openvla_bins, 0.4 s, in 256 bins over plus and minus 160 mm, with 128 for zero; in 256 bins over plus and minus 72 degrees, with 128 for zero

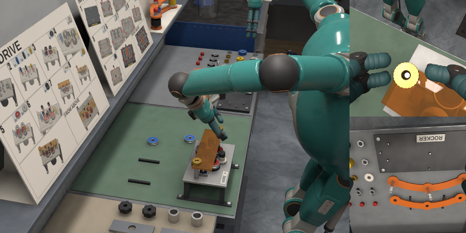R 312 -353 1880, 0 86 52, -22 50 -84, 126, tips 0 -75 146, 12 74 147, -12 74 147. L 144 40 1452, 54 55 64, 23 64 -74, 35, tips 0 27 130, 12 -25 131, -12 -26 131. Base. Camera 919, 0 -86 -52

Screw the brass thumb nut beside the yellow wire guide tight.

128 128 128 128 128 128 255 128 128 128 128 128 128 128 128 128 125 130 127 113 113 153 72 128 128 128 128 128 128 128 128 128 128 128 128
